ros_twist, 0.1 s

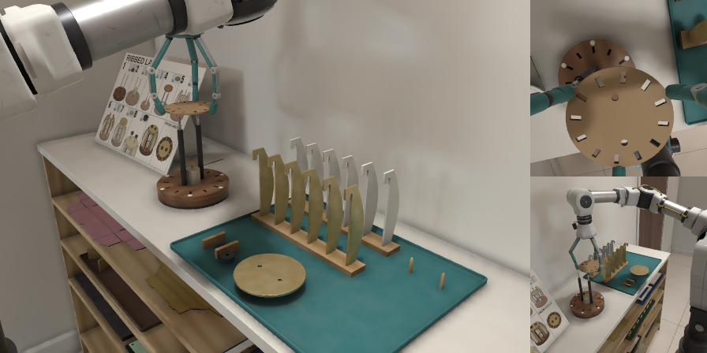R 501 115 229, -1 -1 -100, -64 -77 1, 107, tips 0 -58 199, 52 31 200, -52 30 200. Base. Camera 59 -779 478, 54 75 -39, 81 -58 -1

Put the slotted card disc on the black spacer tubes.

twist: {linear: {x: 0.027, y: 0.082, z: -0.003}, angular: {x: 0.00, y: 0.03, z: 0.36}}
gripper: {position: 0.092}
thumb: {thumb_x: 0.000, thumb_y: 0.000, thumb_z: 0.000}
index: {index_x: 0.000, index_y: 0.000, index_z: 0.000}
middle: {middle_x: 0.000, middle_y: 0.000, middle_z: 0.000}
cmd_vel: {linear: {x: 0.000, y: 0.000}, angular: {z: 0.00}}
